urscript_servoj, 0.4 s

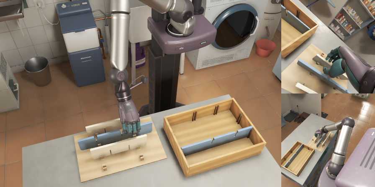R joints 83 55 35 97 18 17 -82, 421 -375 131, 0 0 -100, 100 0 0, 27, tips 15 26 124, 21 68 125, 4 67 125, -13 68 122, -27 70 109. Torso joints 842. Base. Camera 1086 -565 1106, -63 22 -74, 35 94 -3
servoj([1.4479, 0.9619, 0.6054, 1.6918, 0.3150, 0.3008, -1.4375])
rq_move(183)
set_thumb([0.015, 0.026, 0.124])
set_index([0.021, 0.068, 0.125])
set_middle([0.004, 0.067, 0.125])
set_ring([-0.013, 0.068, 0.122])
set_little([-0.027, 0.070, 0.109])
set_torso([0.842])
set_base([0.000, 0.000, 0.0000])

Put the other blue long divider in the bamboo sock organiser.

servoj([1.5147, 1.0172, 0.5640, 1.5262, 0.2960, 0.4546, -1.4866])
set_index([0.021, 0.069, 0.125])
set_middle([0.004, 0.068, 0.125])
set_little([-0.027, 0.071, 0.109])
